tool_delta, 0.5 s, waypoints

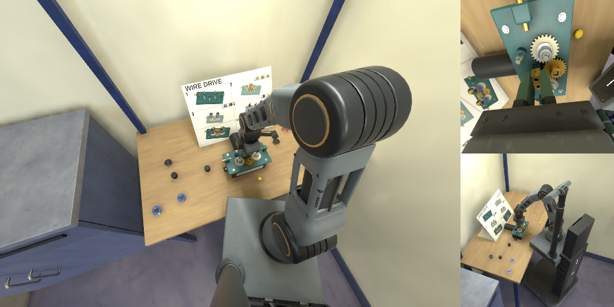R 71 598 362, 0 100 0, 34 0 -94, 14. Base. Head 5 60. Camera 716, 0 86 51, 100 0 0

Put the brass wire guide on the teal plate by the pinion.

R500500506500500500510 B500500500
